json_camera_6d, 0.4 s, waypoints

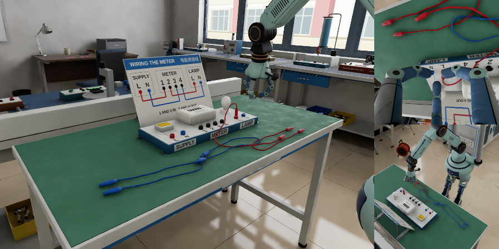R 270 -110 1077, 3 85 53, -100 1 5, 22, tips 0 -19 133, 17 10 133, -16 10 133. Base. Camera 423, 2 -94 -35
{"arm": {"position": [0.270, -0.110, 1.077], "rotation": [-0.036, 0.528, -0.849, -0.999, 0.006, 0.046], "gripper": 0.022, "thumb": [0.000, -0.019, 0.133], "index": [0.017, 0.010, 0.133], "middle": [-0.016, 0.010, 0.133]}, "base": [0.000, 0.000, 0.000]}

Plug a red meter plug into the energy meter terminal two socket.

{"arm": {"position": [0.316, -0.073, 1.023], "rotation": [0.412, 0.523, -0.746, -0.895, 0.385, -0.224], "gripper": 0.023, "thumb": [0.000, -0.020, 0.133], "index": [0.017, 0.009, 0.132], "middle": [-0.016, 0.010, 0.132]}, "base": [0.000, 0.000, 0.000]}
